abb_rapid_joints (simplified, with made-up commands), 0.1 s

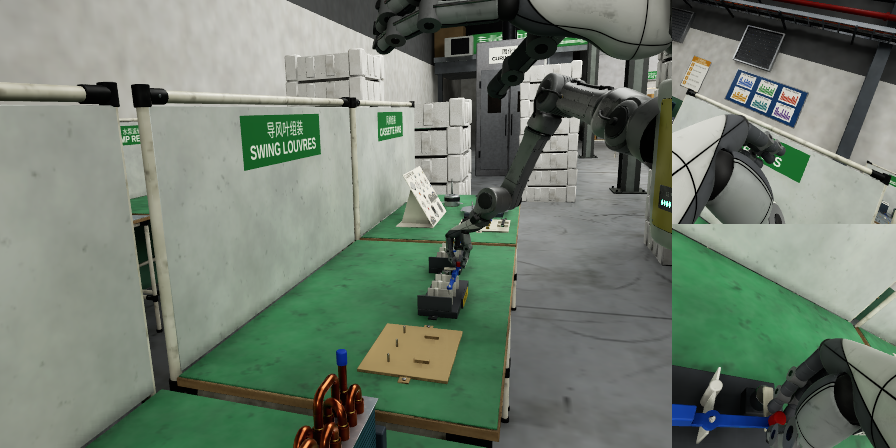R joints 19 107 -91 90 -33 -14 171, 329 -761 94, 0 0 -100, 69 -72 0, 10, tips 16 35 135, 26 61 136, 7 61 136, -11 43 71. L joints 23 54 34 118 -107 65 -121, 556 345 608, 57 -75 -33, -81 -43 -40, 104, tips 9 10 133, 25 -112 135, 6 -113 135, -11 -113 131. Torso joints 817. Base. Camera 635 777 557, 5 -98 -21, -100 -4 -5
T_ROB_R: MoveAbsJ [18.7,106.5,-91.1,90.5,-32.6,-13.9,170.9], v10, fine, tool0;
T_ROB_R: g_MoveTo 9.5;
T_ROB_R: Set_thumb [16.0,35.2,134.6];
T_ROB_R: Set_index [26.2,60.9,136.2];
T_ROB_R: Set_middle [6.6,60.8,135.9];
T_ROB_R: Set_ring [-10.7,43.4,71.1];
T_ROB_L: MoveAbsJ [23.1,53.6,33.8,118.0,-107.5,65.1,-121.1], v10, fine, tool0;
T_ROB_L: g_MoveTo 103.7;
T_ROB_L: Set_thumb [8.8,9.9,133.1];
T_ROB_L: Set_index [24.9,-112.5,134.8];
T_ROB_L: Set_middle [6.5,-112.5,135.3];
T_ROB_L: Set_ring [-11.4,-113.2,131.3];
Set_torso [817.3];
Set_base [0.0,0.0,0.0];

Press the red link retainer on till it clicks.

T_ROB_R: g_MoveTo 4.3;
T_ROB_R: Set_thumb [16.4,38.0,133.6];
T_ROB_R: Set_index [26.0,57.7,135.8];
T_ROB_R: Set_middle [6.6,59.1,135.0];
T_ROB_R: Set_ring [-10.7,43.3,71.2];
T_ROB_L: MoveAbsJ [23.1,53.6,33.8,118.0,-107.4,65.1,-121.1], v10, fine, tool0;
Set_base [0.1,-0.1,0.0];
